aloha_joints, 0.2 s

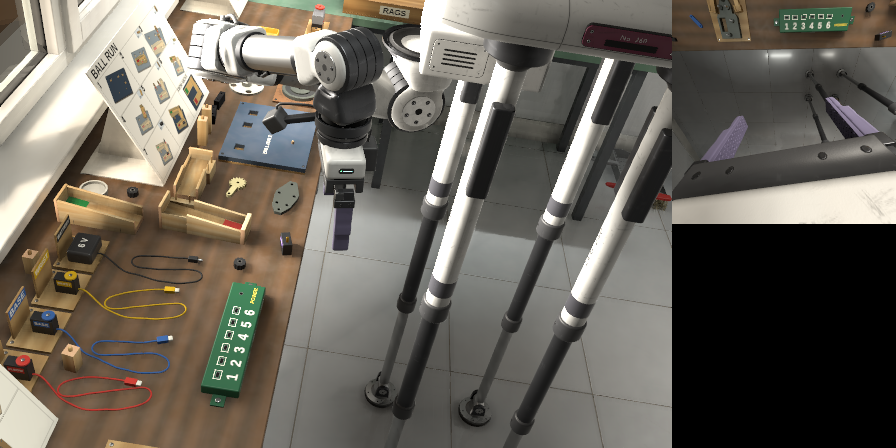R joints -19 104 -60 107 -65 109 -57, 338 402 1149, -5 3 -100, 20 -98 -5, 110. Torso joints 635. Base. Camera 333 1145 1764, 0 -76 -65, -99 -10 12
[-0.329, 1.814, -1.052, 1.874, -1.139, 1.906, -0.989, 1.00, 0.635, 0.000, 0.000, 0.000]

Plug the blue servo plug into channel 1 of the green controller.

[-0.295, 1.813, -1.075, 1.873, -1.119, 1.880, -1.032, 0.86, 0.635, 0.000, 0.000, 0.000]
